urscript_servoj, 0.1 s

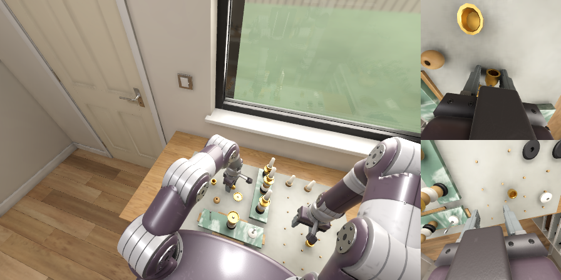R joints 15 33 24 121 2 3 -12, 337 -262 153, 0 0 -100, -8 -100 0, 54. L joints -16 65 28 63 1 25 87, 486 64 23, -1 0 -100, 95 -32 -1, 44. Torso joints 811. Base. Camera 19 24 906, 64 22 -74, 32 -95 0
servoj([0.2582, 0.5761, 0.4110, 2.1099, 0.0296, 0.0462, -0.2072]) # right
rq_move(108) # right
servoj([-0.2820, 1.1297, 0.4888, 1.0992, 0.0171, 0.4291, 1.5128]) # left
rq_move(136) # left
set_torso([0.811])
set_base([0.000, 0.000, 0.0000])

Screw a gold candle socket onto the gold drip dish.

servoj([0.2584, 0.5758, 0.4115, 2.1105, 0.0299, 0.0452, -0.2078]) # right
servoj([-0.2822, 1.0826, 0.4967, 1.1334, 0.0169, 0.4339, 1.5129]) # left
set_base([0.000, 0.000, 0.0007])
